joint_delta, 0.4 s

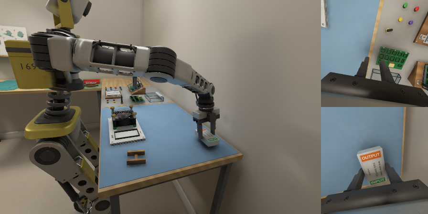R joints 88 24 -116 54 -86 65 -60, 600 -247 50, 12 -13 -98, 99 5 12, 58. L joints 102 78 -108 116 -90 84 -141, 370 350 152, 0 0 -100, -2 100 0, 31. Torso joints 431. Base. Camera 190 -723 399, 32 88 -36, 94 -33 5

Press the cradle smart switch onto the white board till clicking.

R574564454740483513838490 L513499487500502498500500 B500500500
